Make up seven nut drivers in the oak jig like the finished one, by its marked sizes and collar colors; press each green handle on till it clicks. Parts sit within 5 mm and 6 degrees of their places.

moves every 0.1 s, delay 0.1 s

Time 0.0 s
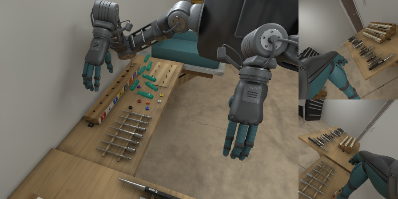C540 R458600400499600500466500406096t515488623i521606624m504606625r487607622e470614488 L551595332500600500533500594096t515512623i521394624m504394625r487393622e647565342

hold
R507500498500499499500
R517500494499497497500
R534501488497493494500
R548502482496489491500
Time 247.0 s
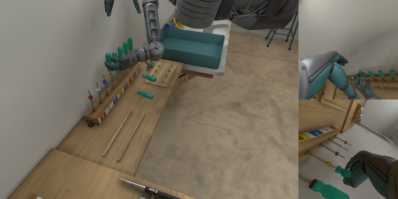C540 R452617458407511535465499406018t515531624i523564625m506564624r490543556e506555535 L474560457500600500599500515096t515512623i521394624m504394625r487393622e528530376

R501516500i498479492e505516503
R501516501500500499500e505515503
R502516502501499498500e504512502
R505518502e503508500
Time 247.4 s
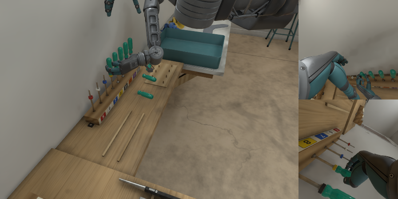C540 R452622458407512535465499406018t513531624i524564625m505564624r490543556e507561536 L474559457500600500599500514096t515512623i521394624m504394625r487393622e528530376

R507520504502500496500t508539480e503508500
R508521504e503508500
Re502506500
R507517504
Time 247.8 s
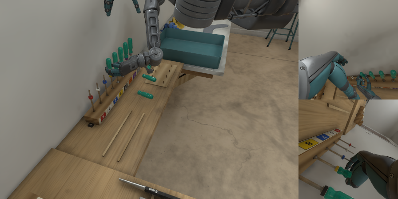C540 R452624458407512535465500406018t506532623i524564625m504564625r490543556e508562536 L474559457500600500599500515096t515512623i521394624m504394625r487393622e528530376

hold
hold
hold
hold
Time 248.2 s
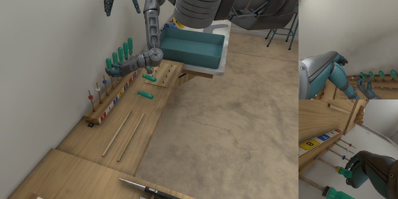C540 R452626458407513534465500406015t504533622i525562625m504565625r490543556e508562536 L474559457500600500599500515096t515512623i521394624m504394625r487393622e528530376

Rt515536483i496482493m501481491
hold
Lr500502500
Li501500500m501500500r500520501
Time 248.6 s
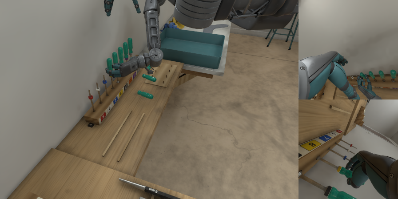C540 R452626458407513535465500406015t503534622i523562625m504565625r490543556e508562536 L474559457500600500599500515096t515512623i521394624m504394625r487393622e528530376

Li502500500r501552487
Li502500500m502500500r502563457
Lr502543447
Li501500500r502515459
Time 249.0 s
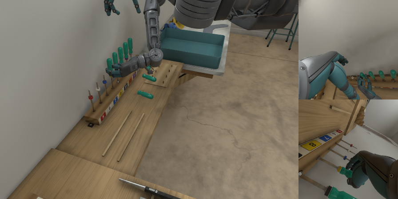C540 R452626458407513535465500406015t503534622i523562625m504565625r490543556e508562536 L474559457500600500599500515096t515512623i523394624m505394625r489455596e528530376

Lr501502485
Lr500500494
R505509502t512528489i498486495m501485494 Lt500495501i500507501m500506500
R502505502500499498500t504510498i499495499m501495499 Lt500488501i500515501m500512500
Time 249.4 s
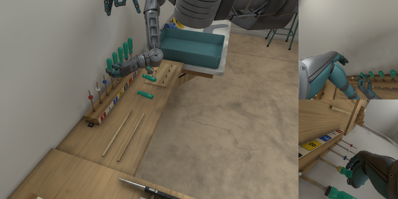C540 R452626458407513535465500406015t503534622i523562625m504565625r490543556e508562536 L474559457500600500599500514096t515512623i524395624m506394625r490460567e528530376

R499501502499499498500t500499500i500501500m500501500 Lt500488501i500514501m500512500
R498500501499500499500t500497500i500503500m500503500 Lt500487500i500511500m500512500
Rt500495500i500505500m499505500 Lt500488500i500511500m500512500
R500499500t507488501i500510500m501510499r500498504 Lt500487500i500511500m500512500
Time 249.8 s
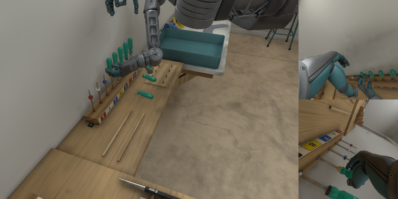C540 R451626459407514534465500406020t502531622i523564625m504567625r490543556e508562537 L474560457500600500599500514072t515497624i523411626m506409625r490460566e528530376

R502499500t510489502i500511500m501507500r500499505 Lt500494500i500501500m500502500
R511499497t510493502i500506500m502502500r500499505 Lt501478497i499508499m500509498r500500498
R524498492i500501500r500499505 Lt500496500i500503500m500503500r501500500
R542496487t503500501i500498500r500499505e505512498 Lt501479497i499514499m500513498r500500498
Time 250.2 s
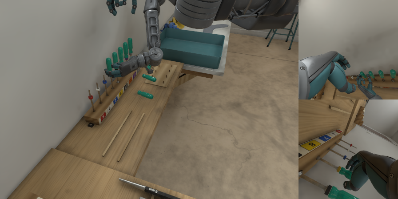C540 R454625458407515534465500406039t512520624i523575625m505574625r490542561e508563536 L474559457500600500599500514046t516480624i523421625m506419624r490460565e528530376

R554493490r500499504e507517500 L500503500t499508501i501498500m500500501r500500501
R555493510e506512513 L503513499
R547493535500501500500t501501500e503502529 L507527498
R534493555 L511546498i500498500
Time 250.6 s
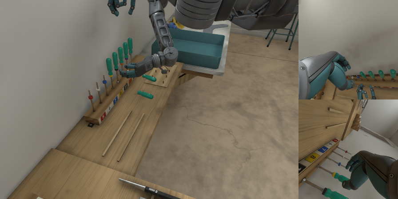C540 R474623458407515534465500406038t514520625i523573625m506573625r490541566e510567541 L475563457500600500599500515046t515483624i524422625m506421625r490460566e528532375

R527493562e510498557 L514562497
R524494565500502501500e521505567 L517571496501498500500
R524494566e528505568 L517573496502495500500
R524494565500502501500e534501567 L517573495503488501500
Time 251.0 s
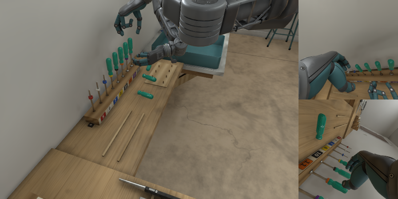C540 R486620482408515535464499407037t515521625i523573625m506573625r490541566e517567566 L481587456500600500599500516050t515486624i524421625m506421625r490460566e531545371

R522494565e543497569 L516571495505482501500
R523494565500502500500e549491567 L517569496507475503500
R524494565e556485563 L517569495508471504500
R524494564500502501500e560479558 L516566496509468505500
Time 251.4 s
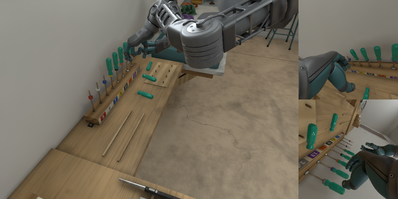C540 R496618508408516537462499407037t515521625i523573625m506573625r490541566e536563593 L487615454496600507591500542050t515486624i524421625m506421625r490460566e535561373

R524495564e564471553 L515565495509466506500
R523494564e563462544 L514563496507466507500
R523493565501501500500 L512559497506469507500
R523494563500502500500 L509546499504478506500
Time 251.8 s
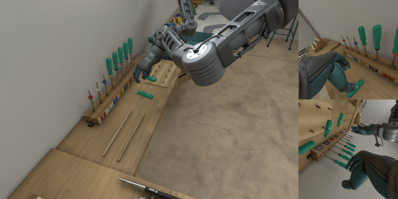C540 R505615533409515538461499408037t515521625i523573625m506573625r490541566e561549611 L492641452483598513563501578050t515486624i524421625m506421625r490460566e541579381

R521495557500502500500 L506532498502486504500e508518513
R516497544 L502515499
R510497530 L499505499
R505499515
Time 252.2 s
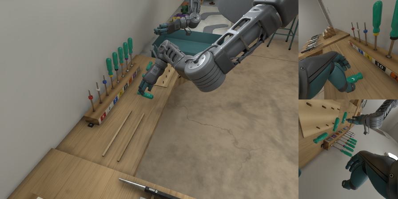C540 R513613554409515540460499408037t515521625i523573625m506573625r490541566e578535616 L494652452476596512548501588050t515486624i524421625m506421625r490460566e543584385

hold
hold
hold
hold
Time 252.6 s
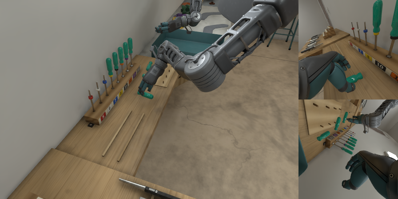C540 R514613556409515540460499408037t515521625i523573625m506573625r490541566e579534616 L494652451476596512549501587050t515486624i524421625m506421625r490460566e543584385

L500507500t500494500i500505500m500505500
L500515500501499500500
L501520501i500505500m500505500
L501518501t500496500i500504500m500505500
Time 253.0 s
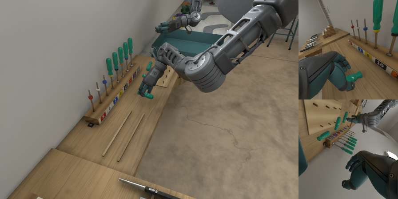C540 R514613556410515540460499409037t515521625i523573625m506573625r490541566e578534616 L494657452476596513548500588040t515481624i524426625m506425625r490460566e544586386

L500513500t500496500i500504500m500505500
L500509499i500504500m500505500
L500505499t500496500i500504500m500505500
Lt500496500i500504500m500505500
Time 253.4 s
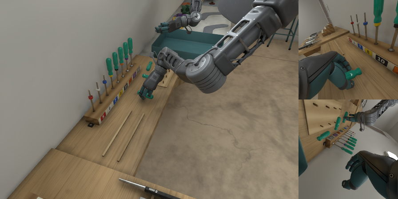C540 R514613556410515540460499409037t515521625i523573625m506573625r490541566e578534616 L494661451475596513548500588031t515477624i524430625m506431625r490460566e545587387

Lt500496500i500504500m500505500
Lt500496500i500504500m500505500
Lt500496500i500504500m500505500
Lt500501500i500505500m501500500
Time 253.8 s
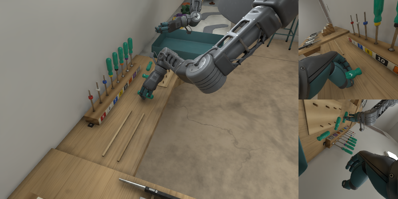C540 R514613556410515540460499409037t515521625i523573625m506573625r490541566e578534616 L494661451475596513548500588023t515474625i524435625m506436626r490460566e545587387

Lt500497499i500501500m500501499
Lt501489497i500503499m500504498r500500499
Lt502482495i499505498m499507497r500500497
Lt502482495i499507498m500508497
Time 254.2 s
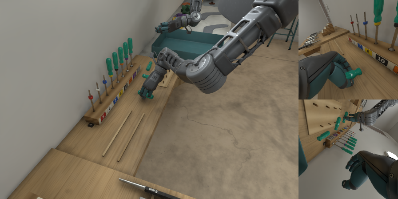C540 R514613556410515540460499409037t515521625i523573625m506573625r490541566e578534616 L494661451476596513548500588022t515472624i524435625m506436625r490460565e545587387

Lt501489497i499505498m500506498r500500497
Li499506498r500500497
hold
L500494500500501499500r500500497
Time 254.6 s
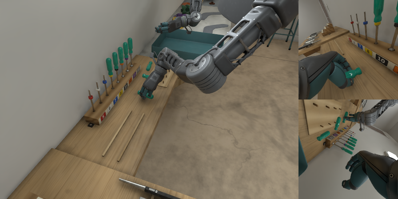C540 R514613556410515540460499409037t515521625i523573625m506573625r490541566e578534616 L494661451476596513548500588021t515472624i524435625m507436625r490460561e545587387

L500483500499502499500e494491495
L497470500497510496500r500499497e489481489
L495460500493523492500e485471482
L493456499490533488500e483464479
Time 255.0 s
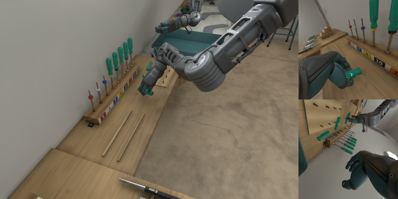C540 R514613557409515540460499409037t515521625i523573625m506573625r490541566e578534616 L493651452483598512560501580021t515472624i524435625m507436625r490459558e541581383

R500500500 L493458498487538488500t501487497m499507498r500499498e482460481
L492461499485539489500t501486496i499507498m499508497e483460486
L491464500484539491500t501484496i499508498r500499499e484460490
L491467500483538494500e486461492
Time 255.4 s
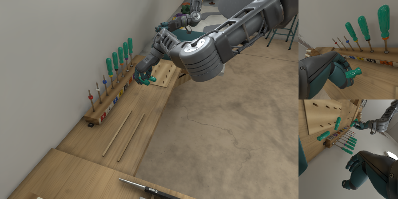C540 R514613557409515540460499408037t515521625i523573625m506573625r490541566e578534616 L491635451501600496592501539020t515472624i524435625m506437625r490458556e535565376

L491469499482539496500t501487496i499507498m500507497r500499500
L491471498481539498500t500490498i499505499m500506498
L489472497481539501500
L489474497482539504500t500487497i499506499e497465491
